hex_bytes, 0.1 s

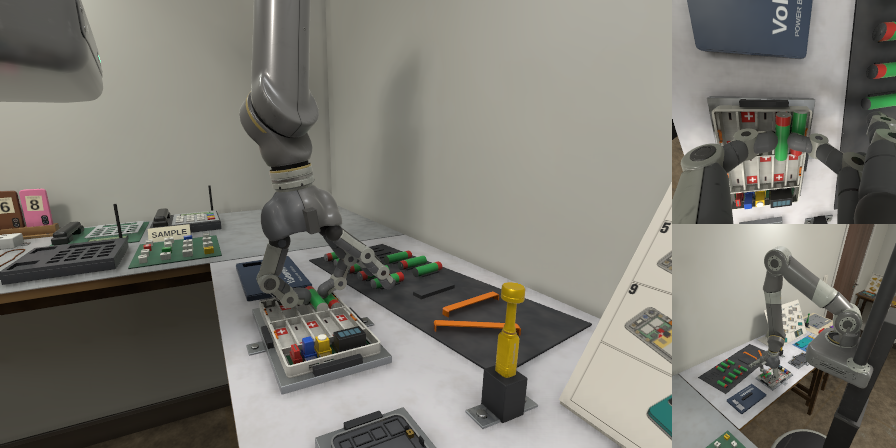R -38 239 507, 13 99 4, 92 -14 37, 11, tips 0 -20 158, 30 111 168, 0 14 160, -30 111 167. Camera 270, -1 24 97, 100 3 0

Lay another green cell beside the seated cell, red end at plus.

80281E7B6800800800DD38007E28008008117F980082580080080F7F2
